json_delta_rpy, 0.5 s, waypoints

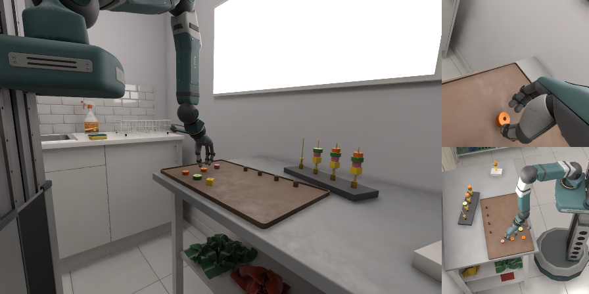R 439 271 47, 0 0 -100, 83 55 0, 32, tips 15 23 124, 24 71 125, 7 71 125. Base. Camera 185 -549 257, 37 92 -16, 93 -37 2

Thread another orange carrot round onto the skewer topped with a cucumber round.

{"arm": {"position": {"x": -0.9, "y": 1.7, "z": -23.0}, "rotation": {"roll": -0.1, "pitch": 0.0, "yaw": 0.3}, "grip": 0.19, "thumb": {"thumb_x": 0.2, "thumb_y": 6.6, "thumb_z": 0.0}, "index": {"index_x": 0.0, "index_y": -7.7, "index_z": 0.0}, "middle": {"middle_x": 0.0, "middle_y": -9.7, "middle_z": 0.0}}}
